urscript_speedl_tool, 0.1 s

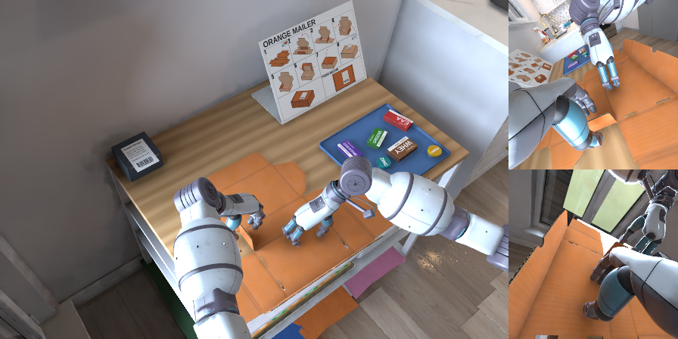R 171 1173 664, 0 100 0, -95 0 -30, 54, tips 21 21 153, 30 95 154, 6 95 154. L -14 1131 661, 4 100 -5, -78 0 -63, 46, tips 21 -24 153, 30 -90 155, 6 -91 154. Base. Camera 1996, 1 79 61, 100 -1 0

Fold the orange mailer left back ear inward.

speedl(in_tool([0.003, 0.000, 0.004, 0.00, 0.00, 0.00]), a=5) # right
rq_move(137) # right
set_thumb([0.000, 0.000, 0.000]) # right
set_index([0.000, 0.000, 0.000]) # right
set_middle([0.000, 0.000, 0.000]) # right
speedl(in_tool([-0.001, -0.016, 0.005, 0.00, 0.00, 0.00]), a=5) # left
rq_move(172) # left
set_thumb([0.001, -0.015, 0.000]) # left
set_index([0.000, 0.015, 0.000]) # left
set_middle([0.000, 0.012, 0.000]) # left
set_base([0.000, 0.000, 0.00])
